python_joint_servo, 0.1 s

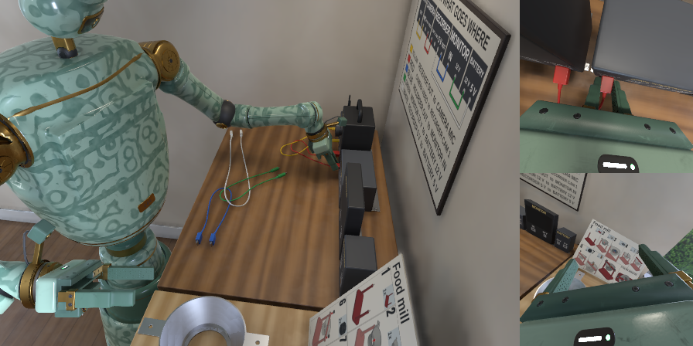R joints -15 39 24 143 -126 46 -60, 418 -272 1167, 87 49 -9, 44 -65 62, 110. L joints 15 37 5 89 56 -90 40, 500 504 893, 45 15 -88, 31 -95 0, 20. Torso joints 394. Base. Camera 744 -469 1632, -38 69 -62, 89 46 -3
right.servo_j([-0.254, 0.677, 0.411, 2.496, -2.203, 0.800, -1.052])
right.gripper.move(0.110)
left.servo_j([0.264, 0.639, 0.096, 1.554, 0.970, -1.569, 0.690])
left.gripper.move(0.020)
torso.move(0.394)
base.move(0.000, 0.000, 0.000)

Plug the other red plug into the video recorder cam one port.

right.servo_j([-0.255, 0.678, 0.412, 2.496, -2.202, 0.799, -1.053])
left.servo_j([0.260, 0.638, 0.097, 1.558, 0.970, -1.565, 0.691])
left.gripper.move(0.000)
